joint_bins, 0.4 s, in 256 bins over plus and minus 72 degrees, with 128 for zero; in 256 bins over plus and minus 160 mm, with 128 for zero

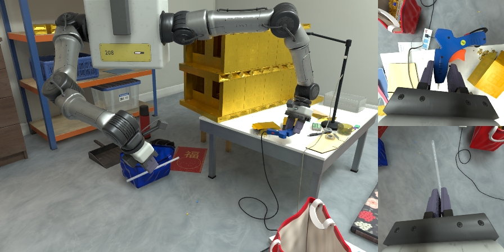R joints 58 -11 -73 50 -98 84 -86, 482 181 498, -39 32 -87, 64 77 0, 5. L joints -46 103 -63 81 -129 -51 -4, 58 701 461, 29 -29 -91, -79 -61 -6, 32. Torso joints 12. Base. Camera 1218 382 936, -92 -10 -38, -11 99 -1

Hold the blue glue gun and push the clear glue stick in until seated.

128 127 128 127 128 128 128 0 153 138 116 170 180 147 67 1 128 128 128 128
